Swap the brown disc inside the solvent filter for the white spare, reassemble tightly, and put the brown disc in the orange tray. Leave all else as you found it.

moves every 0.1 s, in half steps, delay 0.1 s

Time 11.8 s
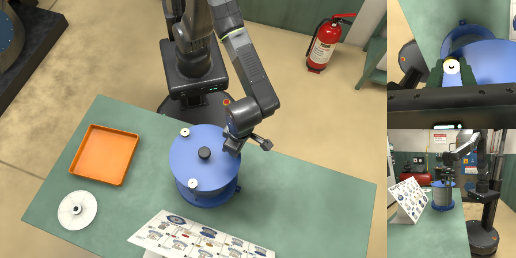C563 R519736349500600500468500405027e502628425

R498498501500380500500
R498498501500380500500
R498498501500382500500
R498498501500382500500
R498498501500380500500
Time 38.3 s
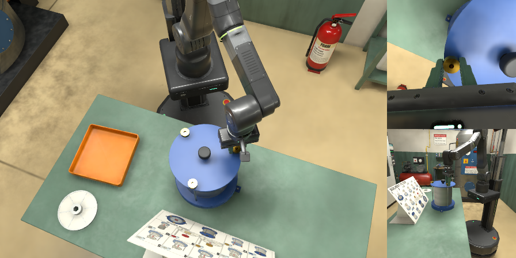C563 R519734349500600500402500481027e502627426

R500500503500544500500
R498500501500584500500
R498498501500602500500
R498498501500606500500
R500498503500606500500
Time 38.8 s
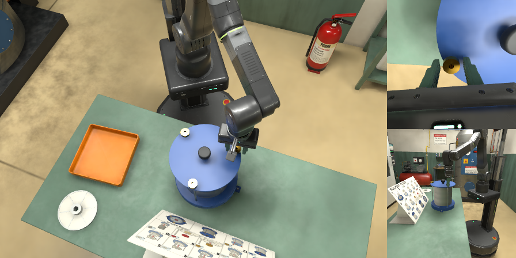C563 R519734349500600500409500542041e502627426

R500500503500606500500
R500498503500606500500
R498498501500606500475
R498498501501606502500
R500498503501598502500
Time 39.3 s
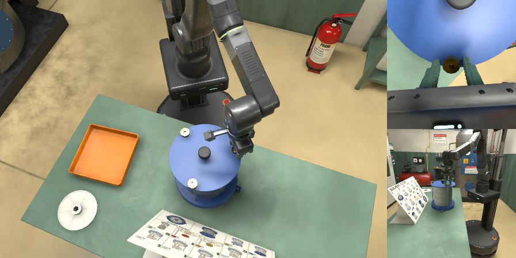C563 R519734349500600500486500599041e502627426

R500498503498562501500
hold
R498500501500504500500
hold
hold
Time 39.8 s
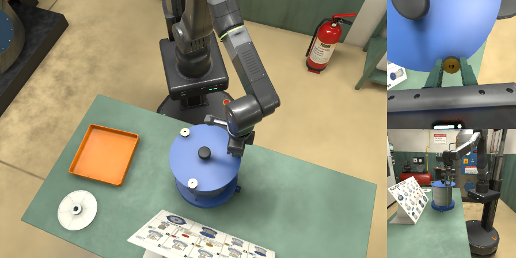C563 R519734349500600500524500597029e502627426

hold
R500498503500454500500
R500498503500410500500
R500498503500396500500
R498496501500394500500
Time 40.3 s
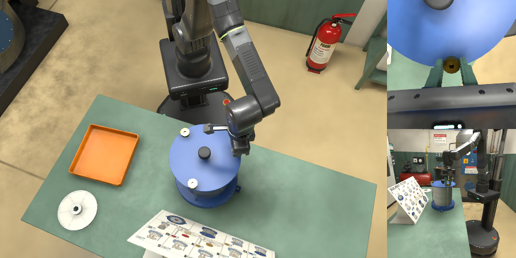C563 R519734349499600500472500596029e502627426

R498496501500394500500
R500496503502394499500
R500496503502394499500
R498498501499394498500
R498498501499394498500
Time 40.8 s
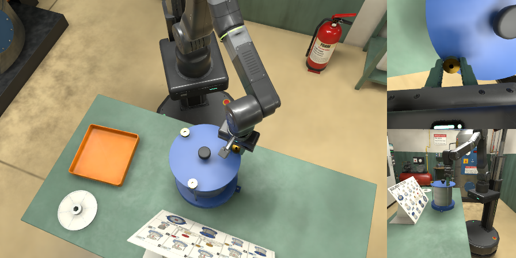C563 R519734349500600500404500528029e502627426

R500496503500402500500
R500496503500438500500
hold
hold
R498498501500500500500
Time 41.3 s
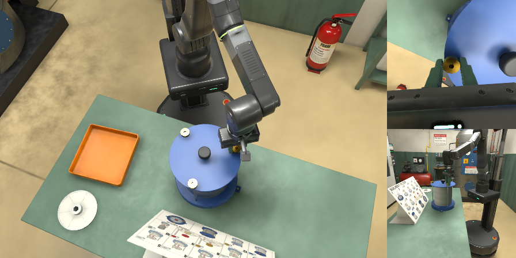C563 R519733349500600500402500481029e502627427

hold
R500496503
R500476503500508500500
R492454506500518500500
R460446523500544500500
R425450540500570500500
R403456551500584500500
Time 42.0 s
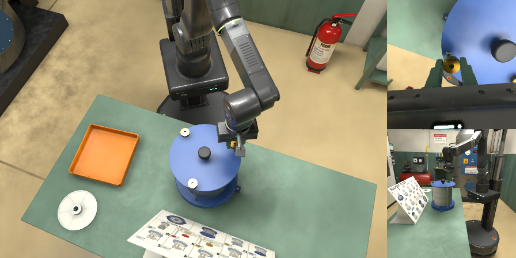C563 R513725352500600500400500505029e496623435

R397462553500588500500
R394474556501590502500
R392490557501594502500
R397514556501598502500
R400538554501598502500
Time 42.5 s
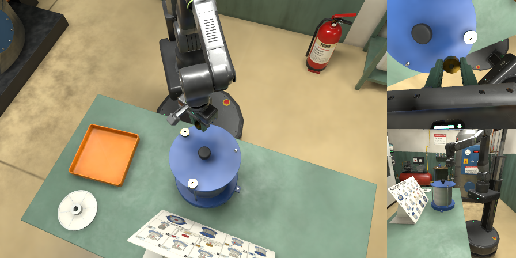C563 R485718366501600500439501579029e486619451

R408562547501596502500
R417578543500592503500
R425586540500588503500
R427590540501586502500
R428592537501586502500
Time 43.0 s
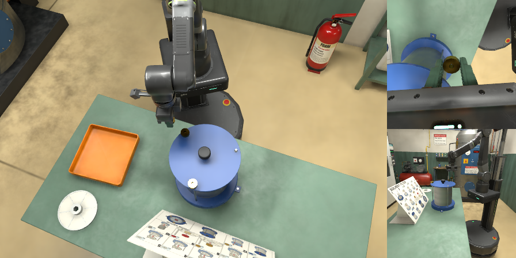C563 R462737378501600500521500598029e482620445

R429594536501588502500
R439600532501588502500
R451608528500590503500
R469616519500590503500
R484618509500586500500
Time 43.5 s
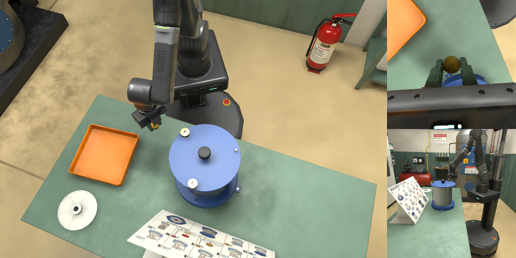C563 R446764386500600500587500550029e472628422

R495606504500576500500
R500588503500562500500
R501562502498536501500
R501540502
R501528502500502500500
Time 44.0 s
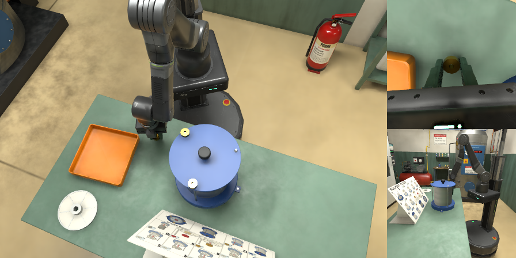C563 R444788387500600500600500498029e465641401

R501524502
R501514502
hold
hold
R501502502500500500518
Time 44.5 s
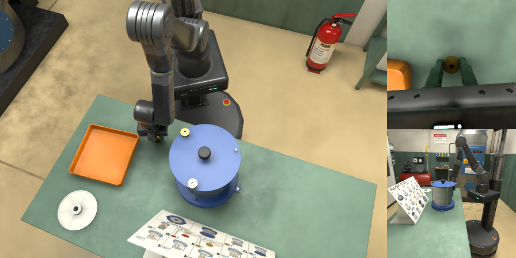C563 R444792387500600500600500497029e464644398

hold
hold
hold
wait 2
R501486502
R501464502498504501500
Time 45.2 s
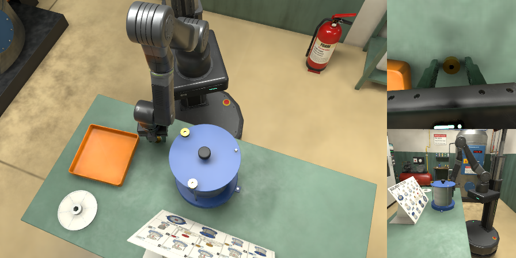C563 R444793387500600500600500497047e465644399

R501434502498526501500
R502406503500558500500
R506388501500582500500
R511382494500592500500
R522384486502596499500
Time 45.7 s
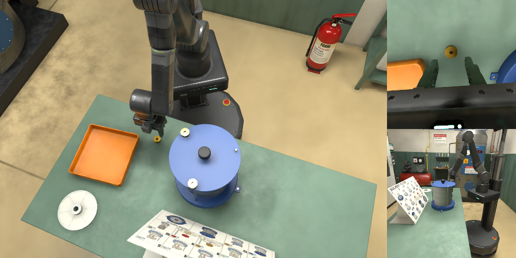C563 R445770387500600499588500452047e472627423

R536390478502598499500
R551396468500596500500
R562402463500594500500
R567408459500594500500
R567410456502594499500
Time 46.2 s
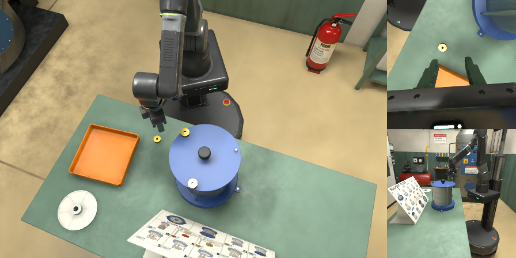C563 R457741379500600500517500401047e482620445

R569410455502592499500
R569410455499592498500
R563428460499592498500
R551462468500594500500
R534508479500590500500
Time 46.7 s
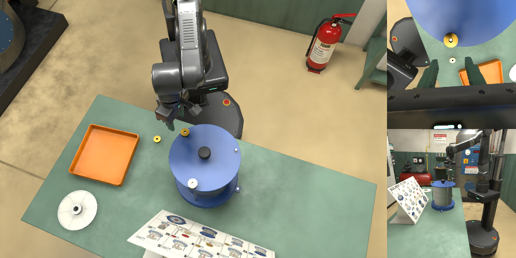C563 R475720368500600500436500424047e485619449

R517552489499578498500
R505568496499556498500
R500556500500528500500
R500538503500510500500
R500530503
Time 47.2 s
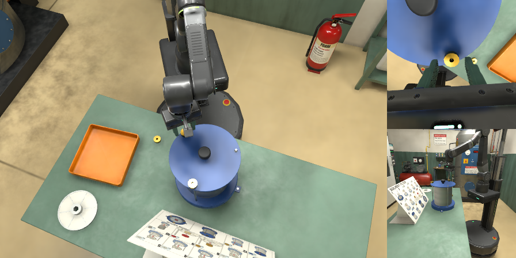C563 R478732365500600500406500466047e486621441

R500522503500500500467
R500510500
hold
hold
hold
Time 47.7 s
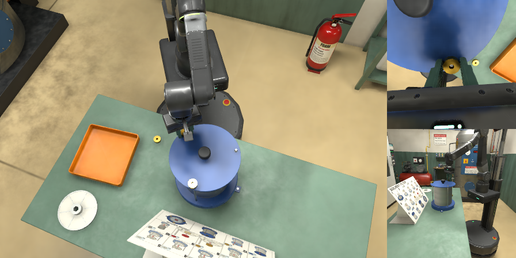C563 R478736366500600500406500466029e487622439

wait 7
R501498502499450498500
R501498502499400498500
R501498502500382500500
R501498502500382500500
R501498502500382500500
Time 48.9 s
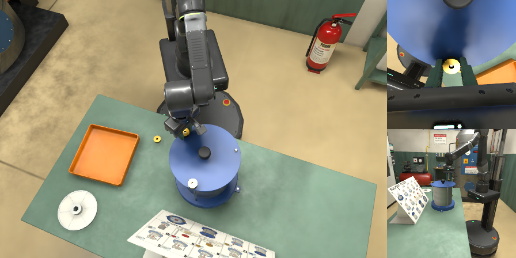C563 R478736366500600500450500414029e487622439

R501498502500380500500
R501498502500380500500
R501498502500382500500
R501498502502382499500
R501498502502382499500
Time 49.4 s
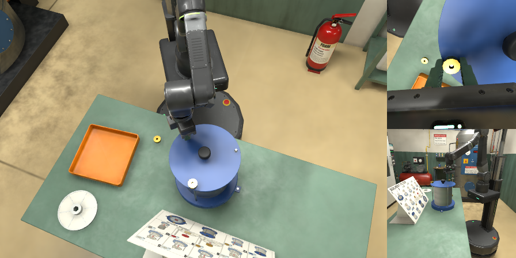C563 R478736366500600500555500417029e487622439

R501498502500382500500
R501498502500380500500
R501498502500380500500
R501498502500382500500
R501498502500382500500
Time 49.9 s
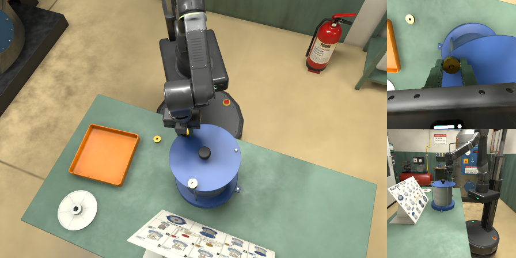C563 R478736366500600500599500513029e487622439

R501498502500380500500
R501498502500380500500
R501498502500382500500
R501498502500382500500
R501498502500382500500
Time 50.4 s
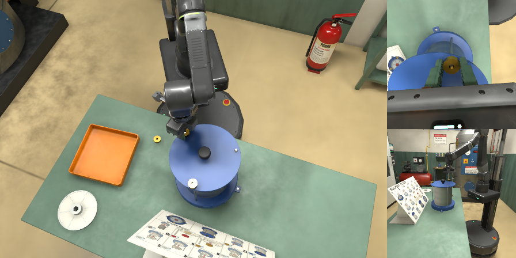C563 R478736366500600500532500595029e487621439

R501498502500382500500
R501498502500380500500
R501498502500380500500
R501498502500382500500
R501498502500382500500
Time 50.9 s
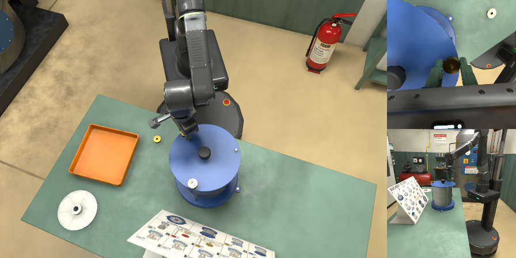C563 R478736365500600500428500570029e487621439

R501498502500390500514
R501498502500430500512
hold
R501498502500496500500
hold
